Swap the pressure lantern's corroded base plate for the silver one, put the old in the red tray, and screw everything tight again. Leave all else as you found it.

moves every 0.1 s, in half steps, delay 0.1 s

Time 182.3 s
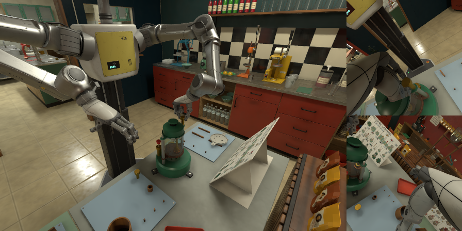C529 R446589372500600500593500463104t506462615i524642612m506643612r489643608e349491362 L512604435501600500586499450011t516468634i517431635m507451568r489455561e540504487

L499498506497392502500t502478493e539492586
L499498506497392502500t502478493
L498498504498392501500t502478493i502520493
L498498504498394501500t503478492
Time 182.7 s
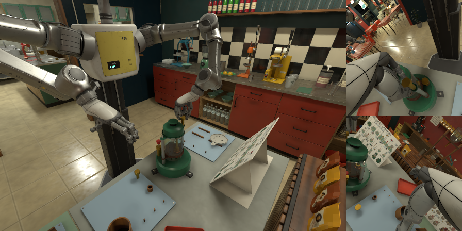C529 R446589372500600500593500463104t506462615i524642612m506643612r489643608e349491362 L513604435501600500596499527011t515469634i517431635m507451568r488454560e549501505

L496498505497394502500t503478493
L495498504496392501500t502478493
L495498504497394500500t503477493
L494496502498394501500t503478493
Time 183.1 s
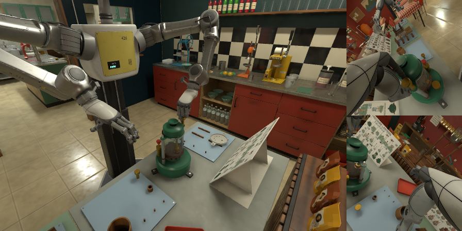C529 R446589373500600500593500463104t506462615i524642612m506643612r489643608e349491362 L513604435500600500546500589011t515469634i516432635m507451568r488454560e551495515

L494496499498392501500t503477493e499516478
L496498501499394498500t503477493e502546473
L494498505500394497500t503476492i503517494
L494498502500394497500t503476492e479536420
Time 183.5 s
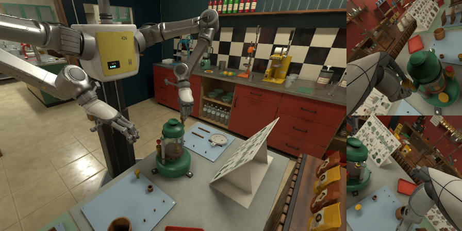C529 R446589373500600500593500463104t506462615i524642612m506643612r489643608e349491362 L513604435499600500468500595012t515470634i517432635m507451568r488454560e550498512

L493498500500394497500t503476492i503519494e469528408
L494498499500394497500t503477493e465524408
L494498499500394497500t503477492e462528415
L494498499500394497500t503477492e463530425
